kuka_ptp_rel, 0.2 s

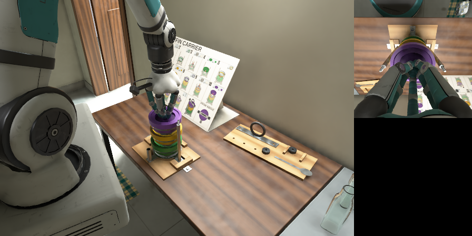R joints -38 20 125 0 34 -10, 390 262 933, 0 1 -100, 67 75 1, 3, tips 0 -9 149, 11 -4 150, 5 7 151, -6 9 150, -10 -3 152. Torso joints 709. Base. Camera 132 -368 1384, 35 74 -57, 89 -45 -3

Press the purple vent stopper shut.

PTP_REL {A1 -0.10, A2 1.15, A3 -0.16, A4 -0.05, A5 -0.96, A6 0.13}
GRIP(6.3)
SET_thumb({thumb_x 0.0, thumb_y 12.7, thumb_z -8.2})
SET_index({index_x -16.5, index_y 5.6, index_z -13.2})
SET_middle({middle_x -12.0, middle_y -16.1, middle_z -13.4})
SET_ring({ring_x 10.5, ring_y -14.4, ring_z -13.5})
SET_little({little_x 18.8, little_y 6.4, little_z -13.7})
